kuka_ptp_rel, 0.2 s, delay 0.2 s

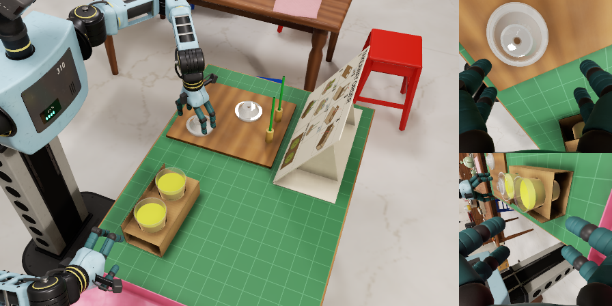R joints 19 54 1 95 -68 101 -70, 435 -283 178, -1 82 -57, 2 -57 -82, 59, tips 19 -38 120, 19 38 120, -19 38 120, -19 -38 120. L joints 86 69 -91 125 -96 85 32, 398 245 92, 4 -1 -100, 91 -40 4, 95, tips 18 56 131, 19 -56 131, -19 -56 131, -19 56 131. Torso joints 654. Base. Camera 853 -655 1125, -23 60 -77, 93 38 2

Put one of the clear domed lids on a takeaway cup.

L: PTP_REL {A1 -0.20, A2 0.30, A3 0.07, A4 -0.20, A5 0.06, A6 -0.22, A7 0.16}
L: GRIP(95.7)
